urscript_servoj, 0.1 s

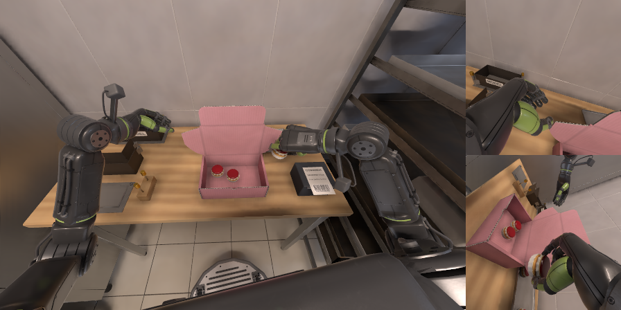R joints 8 46 11 136 72 -75 -41, 411 -236 181, 55 0 -83, 32 92 22, 30, tips 15 15 124, 15 76 125, 6 44 65, -10 42 58, -21 41 53. L joints 37 25 -15 117 38 -82 71, 546 119 231, 25 -73 -64, -95 -33 0, 28, tips 15 -25 124, 21 -69 125, 4 -68 125, -12 -69 122, -28 -71 109. Torso joints 449. Base. Head -11 49. Camera 98 -16 556, 65 -12 -75, -19 -98 0
servoj([0.1425, 0.8078, 0.1870, 2.3667, 1.2599, -1.3114, -0.7200]) # right
rq_move(176) # right
set_thumb([0.015, 0.015, 0.124]) # right
set_index([0.015, 0.076, 0.125]) # right
set_middle([0.006, 0.044, 0.065]) # right
set_ring([-0.010, 0.042, 0.058]) # right
set_little([-0.021, 0.041, 0.053]) # right
servoj([0.6500, 0.4338, -0.2637, 2.0363, 0.6666, -1.4245, 1.2429]) # left
rq_move(180) # left
set_thumb([0.015, -0.025, 0.124]) # left
set_index([0.021, -0.069, 0.125]) # left
set_middle([0.004, -0.068, 0.125]) # left
set_ring([-0.012, -0.069, 0.122]) # left
set_little([-0.028, -0.071, 0.109]) # left
set_torso([0.449])
set_base([0.000, 0.000, 0.0000])
set_head([-0.1890, 0.8495])

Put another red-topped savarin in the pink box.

servoj([0.3350, 0.7091, -0.1744, 2.4231, 0.8345, -1.4347, -0.4199]) # right
rq_move(217) # right
set_thumb([0.015, 0.021, 0.123]) # right
set_index([0.016, 0.071, 0.124]) # right
set_ring([-0.011, 0.042, 0.058]) # right
servoj([0.6500, 0.4344, -0.2626, 2.0376, 0.6675, -1.4253, 1.2433]) # left
rq_move(179) # left
set_thumb([0.015, -0.026, 0.125]) # left
set_middle([0.004, -0.069, 0.125]) # left
set_little([-0.027, -0.071, 0.109]) # left
set_base([0.000, 0.000, -0.0001])
set_head([-0.1870, 0.8481])
